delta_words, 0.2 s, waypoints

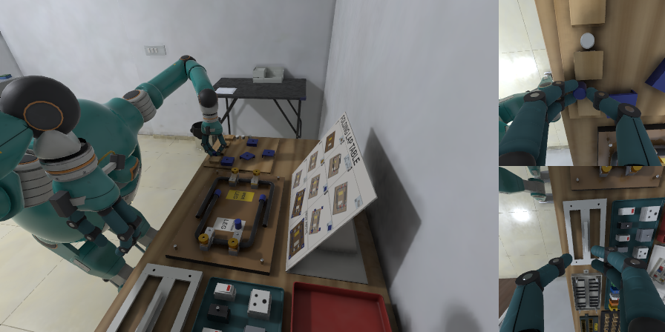R -245 328 279, 0 100 0, 98 0 -19, 27, tips 0 -23 145, 12 22 147, -12 22 146. L -166 528 919, 0 100 0, 95 0 -32, 11, tips 0 14 145, 12 -14 146, -12 -15 147. Base. Camera 563, -2 55 83, 100 4 0

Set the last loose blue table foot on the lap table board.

R close 1t500499500i500500500m500500500 L right 0 close 11t500491496i500508497m500507497 B500500500
